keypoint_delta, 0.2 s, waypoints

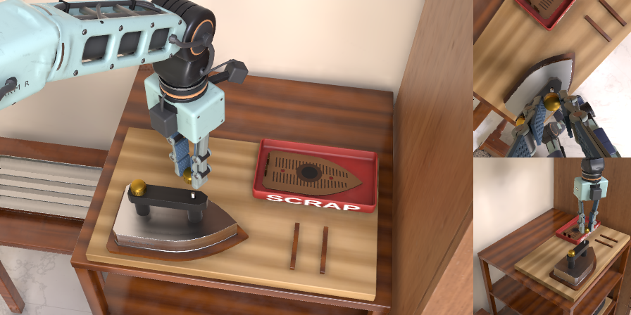R -65 790 596, 0 100 0, 73 0 -68, 24. Base. Camera 1751, 0 79 62, 100 -1 0

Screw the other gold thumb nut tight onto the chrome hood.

R500525501508500493493500507 B500500500
